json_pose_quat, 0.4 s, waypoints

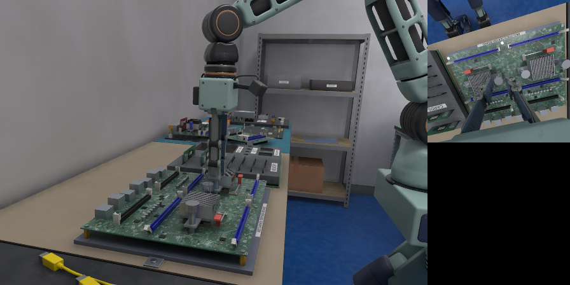R 483 170 64, 0 0 -100, 2 100 0, 32. Base. Camera 354 792 252, 21 -96 -21, -97 -22 3
{"arm": {"position": [0.483, 0.170, 0.064], "rotation": [0.001, -0.008, -1.000, 0.000], "gripper": 0.032}, "base": [0.000, 0.000, 0.000]}

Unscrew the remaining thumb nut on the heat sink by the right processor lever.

{"arm": {"rotation": [0.001, -0.464, -0.886, 0.000]}}
